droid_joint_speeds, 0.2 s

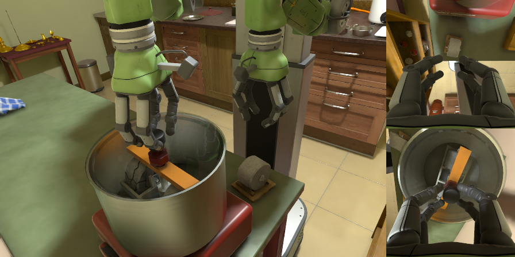R joints -31 33 49 28 124 142 140, 563 93 290, 0 0 -100, 97 26 0, 26, tips 18 -21 147, 18 21 147, -18 21 147, -18 -21 147. L joints -5 -61 87 89 114 155 -156, 332 176 231, 0 0 -100, -8 -100 0, 29, tips 18 23 147, 18 -23 146, -18 -23 146, -18 23 146. Torso joints 815. Base. Camera 801 393 535, -63 -56 -54, -61 78 -10

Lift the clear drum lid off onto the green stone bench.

[0.00, 0.00, -0.02, 0.01, 0.02, -0.02, 0.02, 0.86, 0.000, 0.021, 0.000, 0.000, -0.019, 0.000, 0.000, -0.019, 0.000, 0.000, 0.019, 0.000, 0.00, 0.00, 0.00, 0.00, 0.00, 0.00, 0.00, 0.77, 0.000, 0.000, 0.000, 0.000, 0.000, 0.000, 0.000, 0.000, 0.000, 0.000, 0.000, 0.000, 0.000, 0.000, 0.000, 0.00]
